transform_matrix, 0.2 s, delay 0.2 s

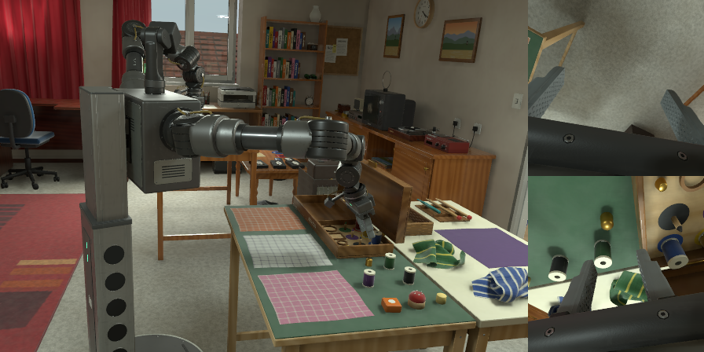R 571 -460 114, 37 -13 -92, 33 95 0, 46. L 356 423 317, 0 0 -100, 0 100 0, 110. Base. Camera -404 -1409 642, 51 82 -27, 86 -51 5
right matrix: -0.870 0.326 0.369 0.571 0.300 0.946 -0.125 -0.460 -0.390 0.002 -0.921 0.114; gripper: 0.046
left matrix: -1.000 0.000 -0.001 0.356 0.000 1.000 -0.001 0.423 0.001 -0.001 -1.000 0.317; gripper: 0.110
base: 0.000 0.000 0.000

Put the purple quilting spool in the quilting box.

right matrix: -0.870 0.326 0.369 0.506 0.300 0.946 -0.125 -0.535 -0.390 0.002 -0.921 0.098; gripper: 0.049
left matrix: -1.000 0.000 0.000 0.356 0.000 1.000 0.000 0.423 0.000 0.000 -1.000 0.317
